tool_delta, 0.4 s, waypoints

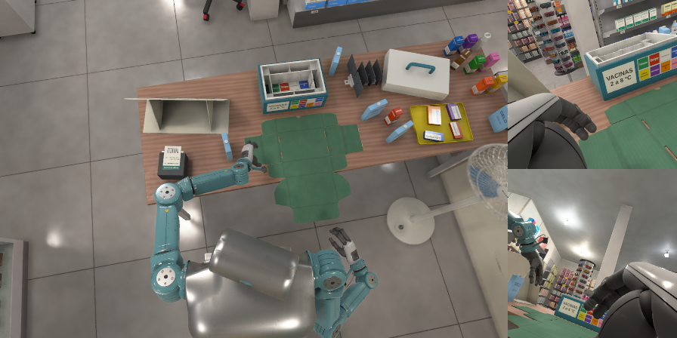R 340 1428 142, -57 50 65, -2 -80 60, 37, tips 15 20 124, 21 73 125, 4 73 125. L 19 1380 489, 40 90 15, 22 6 -97, 69, tips 15 -5 125, 21 -89 125, 4 -89 125. Base. Camera 2278, 0 96 30, 100 0 0

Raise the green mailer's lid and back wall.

R487467577480504481501t500500499i500500500m500500500 L488486553503511497501t500500500i500500500m500500500
